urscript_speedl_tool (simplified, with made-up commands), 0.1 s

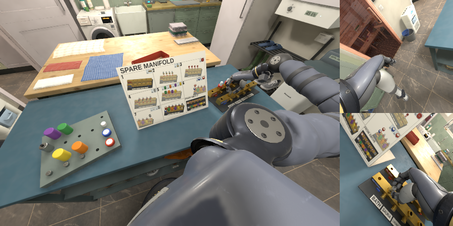R 355 435 496, 0 100 0, -75 0 66, 15, tips 14 32 124, 24 64 126, 5 61 125, -10 43 56, -22 41 51. L -568 286 -297, 0 100 0, 96 0 -27, 96, tips 15 12 123, 21 -106 124, 4 -106 125, -12 -107 122, -28 -104 102. Base. Head -45 52. Camera 525, 0 79 61, 100 0 0

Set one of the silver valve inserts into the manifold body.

right: speedl(in_tool([0.004, -0.001, -0.014, 0.00, 0.00, 0.00]), a=5)
right: rq_move(212)
right: set_thumb([0.000, 0.000, 0.000])
right: set_index([0.000, 0.000, 0.000])
right: set_middle([0.000, 0.000, 0.000])
right: set_ring([0.000, 0.000, 0.000])
right: set_little([0.000, 0.000, 0.000])
left: speedl(in_tool([0.000, 0.000, 0.000, 0.00, 0.00, 0.00]), a=5)
left: rq_move(0)
left: set_thumb([0.000, 0.000, 0.000])
left: set_index([0.000, 0.000, 0.000])
left: set_middle([0.000, 0.000, 0.000])
left: set_ring([0.000, 0.000, 0.000])
left: set_little([0.000, 0.000, 0.000])
set_base([0.000, 0.000, 0.00])
set_head([0.00, 0.00])
